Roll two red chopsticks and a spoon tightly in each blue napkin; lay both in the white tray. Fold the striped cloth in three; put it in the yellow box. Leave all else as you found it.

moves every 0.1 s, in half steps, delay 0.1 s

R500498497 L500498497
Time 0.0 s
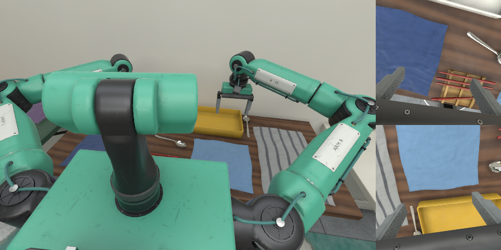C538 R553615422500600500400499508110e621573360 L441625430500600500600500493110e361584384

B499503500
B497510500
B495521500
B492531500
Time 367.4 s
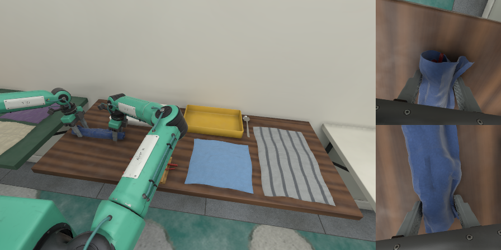C538 R416671442479598503511500599053e491596375 L369672447521598497511500599053e295599382

R501498499
hold
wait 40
R501498499500500500495 L500498497500500500495
hold
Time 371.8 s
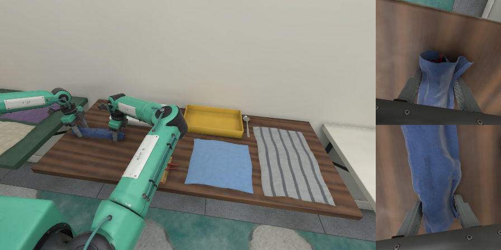C538 R416671442479598503511500599053e491596375 L369672447521598497511500599053e295599382

R500498497500500500495 L501498499500500500495
hold
R500498497501500501497 L500498497500500500497
hold
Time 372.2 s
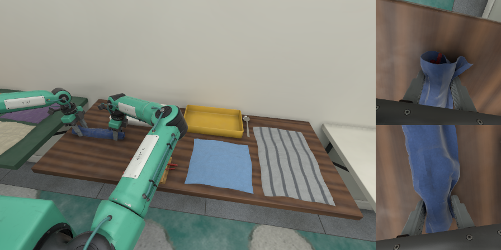C538 R416671442479598503511500599043e491596375 L369672448521598497511500599043e295599382

hold
R501498499500500500495 L501498499501500499495
hold
R500498497500500500497 L500498497501500501497
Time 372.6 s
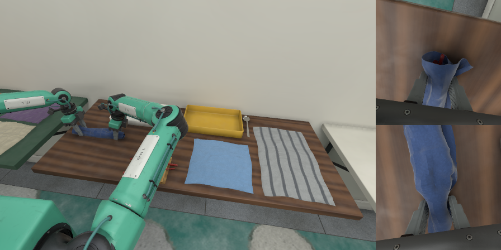C538 R416671442479598503511499599035e492596375 L369672447521598498511500599035e295599382

hold
L501498499500500500500
R501498499500500500495 L501498499500500500495
hold
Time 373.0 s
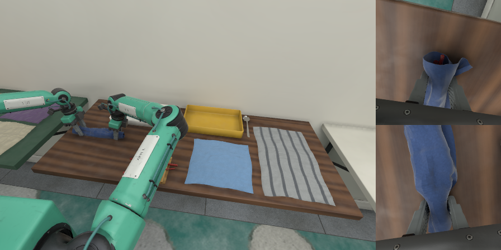C538 R416671442479598503511499599032e491596375 L369672447521598498511500599032e295599381

R501498499500500500497 L500498497500500500497
hold
hold
hold
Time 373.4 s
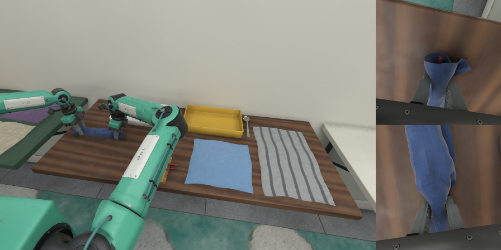C538 R416671442479598503511500599025e491596375 L369672447521598498511500599025e295599382

R500498497500500500497 L501498499500500500497
R500498497500500500509 L501498499500500500509
R500498497500500500497 L500498497500500500497
hold
